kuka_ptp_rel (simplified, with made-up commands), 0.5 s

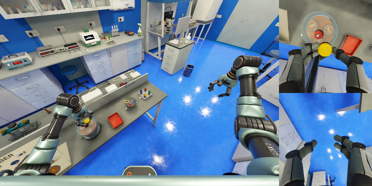R joints 44 39 72 32 -114 -41, 564 -527 333, 8 -2 -100, 88 46 6, 45, tips 0 -31 146, 12 30 147, -12 31 147. L joints 5 33 111 36 -112 153, 424 367 192, 0 0 -100, 78 -63 0, 30, tips 0 24 145, 12 -23 146, -12 -23 146. Torso joints 928. Base. Head 0 48. Camera 133 -1 808, 67 0 -75, 0 -100 0

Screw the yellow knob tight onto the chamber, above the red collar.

R: PTP_REL {A1 0.04, A2 0.03, A3 -0.14, A4 0.01, A5 0.07, A6 -0.08}
R: GRIP(45.1)
L: PTP_REL {A1 -1.69, A2 6.56, A3 -3.43, A4 5.66, A5 5.64, A6 -0.63}
L: GRIP(15.2)
